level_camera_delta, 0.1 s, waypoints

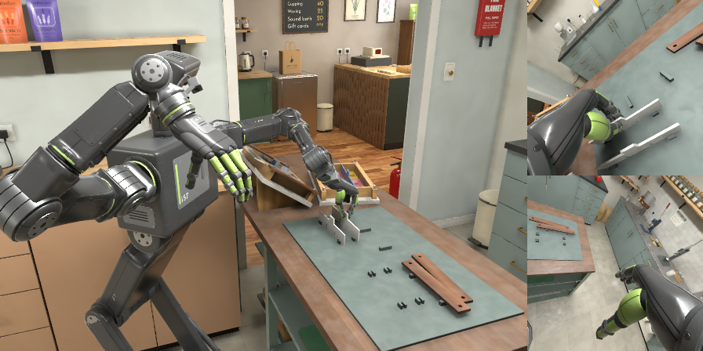R -91 291 693, 0 100 1, 92 0 -40, 96, tips 15 -12 123, 21 106 124, 4 106 125, -13 107 122, -28 104 102. L 252 617 1223, -1 100 -1, -96 -1 -29, 0, tips 15 -40 124, 24 -54 126, 6 -54 125, -10 -40 60, -21 -40 55. Base. Camera 687, -1 36 93, 100 3 0

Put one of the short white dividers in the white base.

R500500500499500500500t500500500 L500476500500499499500t502480492i498510496m499509496r500500499l500499497 B500500500
